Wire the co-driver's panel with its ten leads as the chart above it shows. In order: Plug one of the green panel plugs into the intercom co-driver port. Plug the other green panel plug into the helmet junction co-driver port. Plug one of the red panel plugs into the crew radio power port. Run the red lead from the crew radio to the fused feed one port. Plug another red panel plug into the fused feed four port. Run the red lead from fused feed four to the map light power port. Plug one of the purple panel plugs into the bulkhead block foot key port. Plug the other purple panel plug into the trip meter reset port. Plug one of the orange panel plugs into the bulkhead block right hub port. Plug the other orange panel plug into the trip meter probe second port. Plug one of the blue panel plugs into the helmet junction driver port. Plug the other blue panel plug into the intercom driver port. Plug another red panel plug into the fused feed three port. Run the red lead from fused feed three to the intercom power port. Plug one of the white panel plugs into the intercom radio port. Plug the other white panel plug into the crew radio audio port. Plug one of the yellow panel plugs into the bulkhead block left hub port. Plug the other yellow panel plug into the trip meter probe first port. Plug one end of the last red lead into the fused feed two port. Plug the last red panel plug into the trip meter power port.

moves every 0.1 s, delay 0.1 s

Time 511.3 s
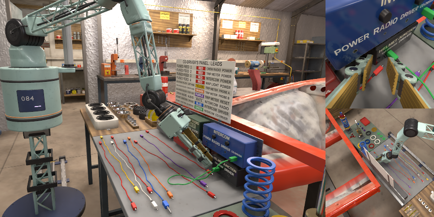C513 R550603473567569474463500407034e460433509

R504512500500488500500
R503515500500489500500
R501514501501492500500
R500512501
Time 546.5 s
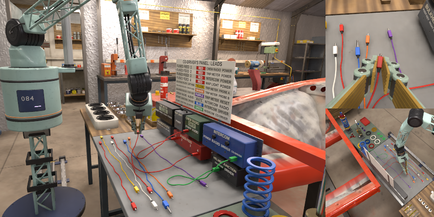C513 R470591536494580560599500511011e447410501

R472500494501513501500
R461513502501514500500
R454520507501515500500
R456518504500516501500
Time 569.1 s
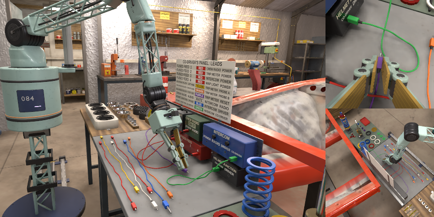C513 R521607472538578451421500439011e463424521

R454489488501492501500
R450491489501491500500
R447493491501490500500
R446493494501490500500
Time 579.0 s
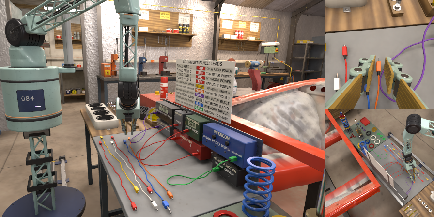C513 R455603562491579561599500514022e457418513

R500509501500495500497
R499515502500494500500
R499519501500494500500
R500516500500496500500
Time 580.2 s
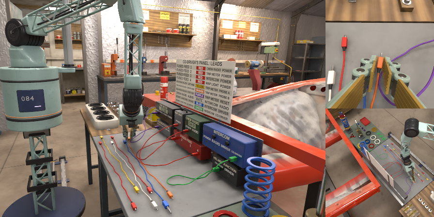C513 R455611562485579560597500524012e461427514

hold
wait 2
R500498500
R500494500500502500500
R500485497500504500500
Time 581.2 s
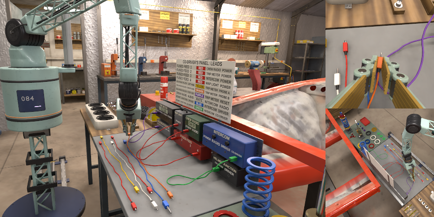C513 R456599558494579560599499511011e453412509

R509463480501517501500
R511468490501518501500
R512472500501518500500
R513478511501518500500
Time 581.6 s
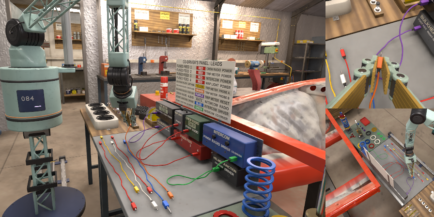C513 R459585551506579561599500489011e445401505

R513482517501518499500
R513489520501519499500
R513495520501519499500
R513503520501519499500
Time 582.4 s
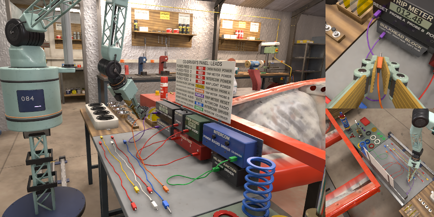C513 R471582567539579547576501435011e453399523

R519523518499519499500
R523524517499518499500
R525525515499517499500
R526525513499515499500
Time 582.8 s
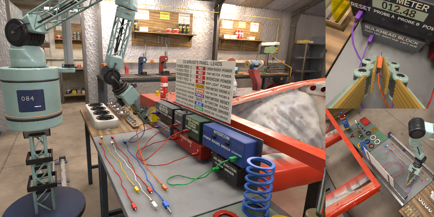C513 R480592574550579536556502417011e463411540

R524524512498512499500
R519519510498508499500
R515515508499505499500
R510508506
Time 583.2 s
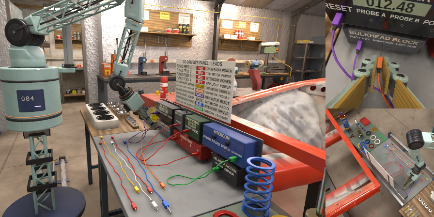C513 R488600578555579528544501410011e468419551

R506504503
R503501502500501500500
hold
hold
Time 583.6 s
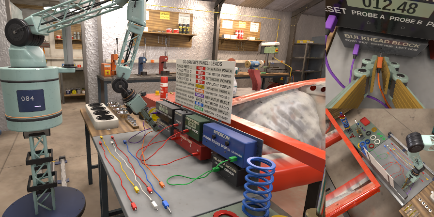C513 R491603580556579526542500409011e469421555

hold
hold
hold
R501500500
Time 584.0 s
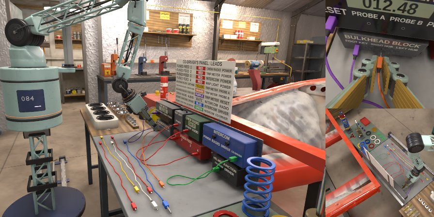C513 R491603580556579526542500409011e469421555

R504500502
R507500503
R509500504
R510500505
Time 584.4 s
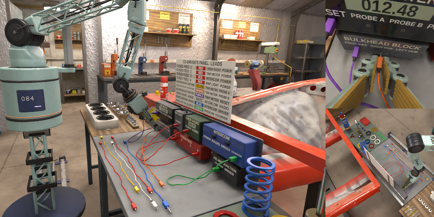C513 R493603580556579526542500409011e470420556

R511500505
R511500504
R510500504
R509500503500500498500
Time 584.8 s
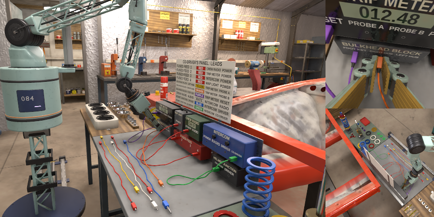C513 R496603582555580526542501409011e469419558

hold
R505500502
hold
R505500502501500499510
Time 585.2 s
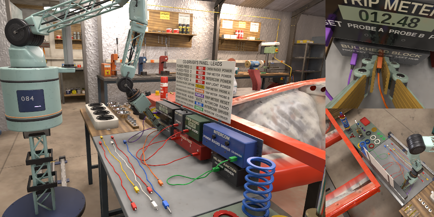C513 R497603582555580525542500409011e469419559

R503500501501500499505
R501500500501500498511
hold
R499500499500500499500
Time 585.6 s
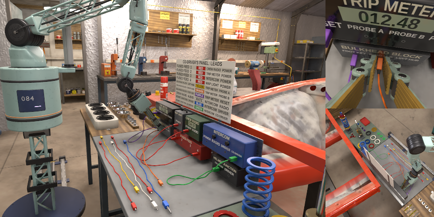C513 R497603582556579526542500409018e470420559

hold
R499500500
R497497499
R494492497
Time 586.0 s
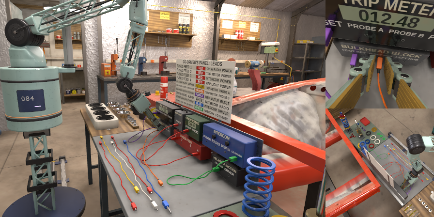C513 R497603582556579526542500409022e470420559

R489483495500501500500
R484476492500502500500
R477468489500503500500
R473463486500504500500
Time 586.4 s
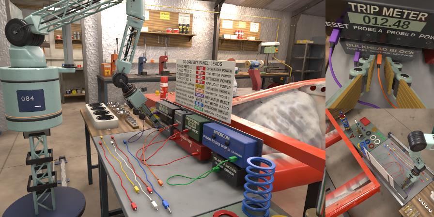C513 R490592579557579524539500408022e466410556

R474463483500506500500
R478469478500508501500
R487479469501511501500
R494489460501514500500
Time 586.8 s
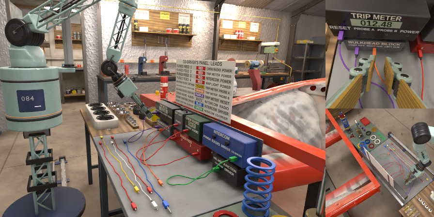C513 R480578569559579517527500404022e459397550

R502499452500516500500
R507505447499518500500
R510507444499519500500
R510506443499519500500
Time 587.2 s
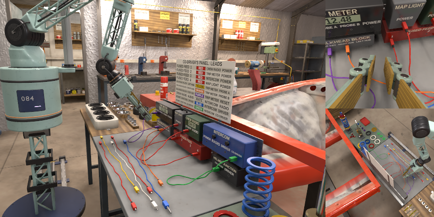C513 R482579547562579503503501400022e456398538

R510505443498520500500
R509505443498520501500
R510505444498520501500
R510504443498520501500
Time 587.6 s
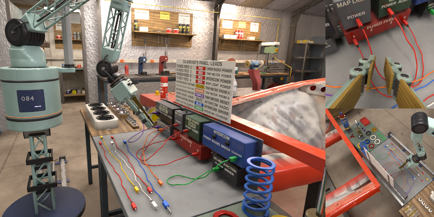C513 R486581522560579487476502403022e454398528

R510504444498520500500
R510504443498520500500
R510505443498520501500
R510505444498520501500
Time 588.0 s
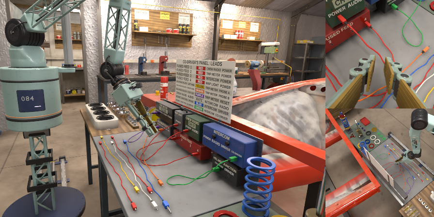C513 R490583501555579473454502411022e452398522

R509507445498521501500
R509510445498521501500
R509514447498520500500
R509518449498520500500
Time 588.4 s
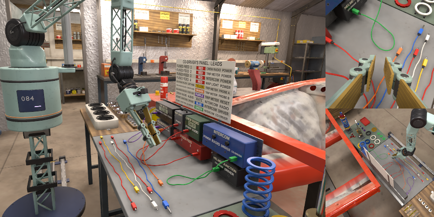C513 R495588474543580457428502431022e451403514

R509523452498520501500
R508525458498518501500
R506524467498515500500
R505521477498512500500
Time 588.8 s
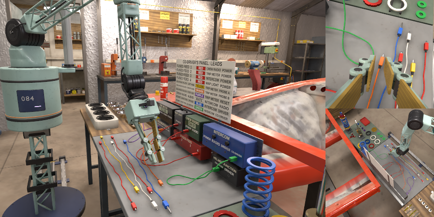C513 R498598456530580448413501451022e454414509

R505516486498508500500
R503511494498505500500
R501505498
R501502500
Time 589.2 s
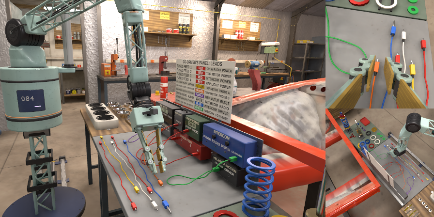C513 R499603452525579444409500458022e456420509

hold
hold
hold
R501505501500501500500
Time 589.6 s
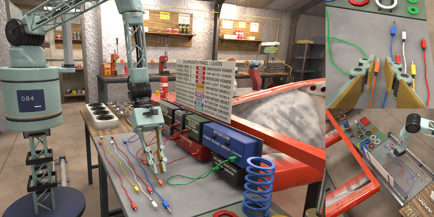C513 R499603452525579444409500458022e456420509

R502511501
R502516501500502500500
R502517501
R502515501500501500500
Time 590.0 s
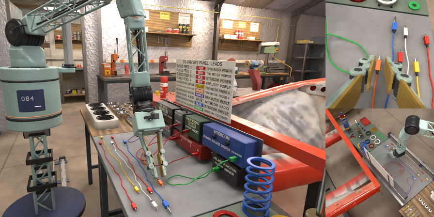C513 R500608452524579443408500461022e458424510

R500511501
R500504500
R500500500500500499500
hold
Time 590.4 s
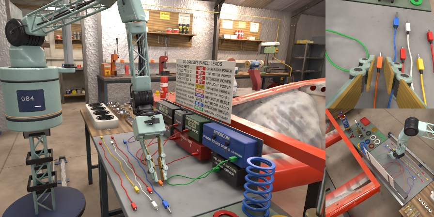C513 R500612453524579443408500461022e460429510

R500500500500500500478
hold
hold
hold
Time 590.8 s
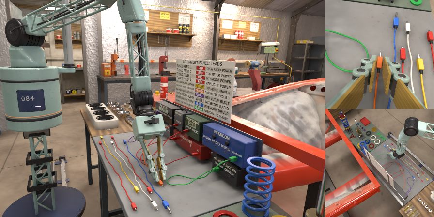C513 R500612453524579443408500461012e460429510

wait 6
R501500500
hold
hold
hold
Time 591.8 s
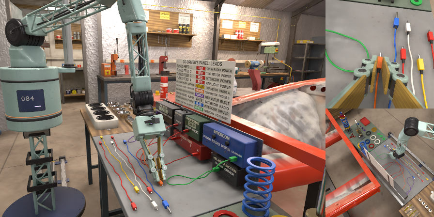C513 R500612453524579443408500461011e460429510

R500497500
R500492501500499500500
R498484504500497500500
R497476508500496500500
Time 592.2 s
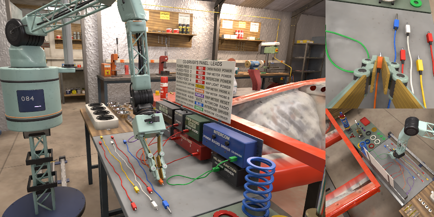C513 R500609453525579443408500460011e459428510

R494470515501494500500
R493466523501491501500
R491465532500487501500
R492467539500485501500
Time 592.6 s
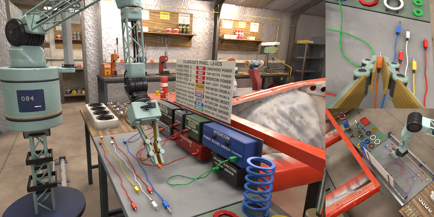C513 R498596461531579447414500449011e455414512

R492470544501483500500
R493473546501482500500
R494477549501481500500
R495482551501480500500
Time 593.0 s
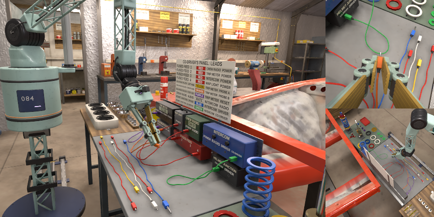C513 R494582480544578456429499429011e451400519

R496488553501480500500
R496493554502480500500
R497497556502479500500
R496498556502479500500
